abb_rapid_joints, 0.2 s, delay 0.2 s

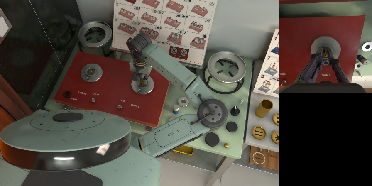R joints 51 101 -78 120 -74 95 -116, 625 73 858, 0 0 -100, 10 -99 0, 16. Torso joints 570. Base. Camera 32 -237 1918, 43 24 -87, 41 -91 -5
MoveAbsJ [51.4,101.1,-78.0,119.8,-74.4,94.5,-115.6], vmax, fine, tool0;
g_MoveTo 15.5;
Set_torso [570.3];
Set_base [0.0,0.0,0.0];

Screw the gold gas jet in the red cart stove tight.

MoveAbsJ [52.5,106.4,-80.9,119.9,-71.3,89.3,-67.6], vmax, fine, tool0;
g_MoveTo 0.0;
Set_base [0.0,-0.2,0.0];
